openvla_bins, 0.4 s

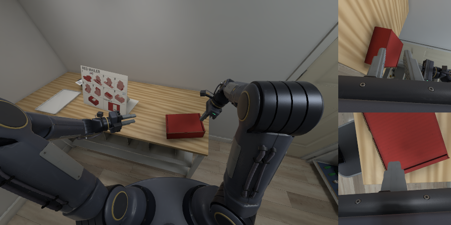R 191 35 650, -34 62 70, 24 -67 71, 0. L -203 34 634, 75 -16 64, 31 -78 -55, 30. Base. Head 0 49. Camera 668, 0 -66 -75

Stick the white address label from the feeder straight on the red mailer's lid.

128 128 128 128 128 128 0 128 128 128 128 128 128 69 137 210 122 128 128
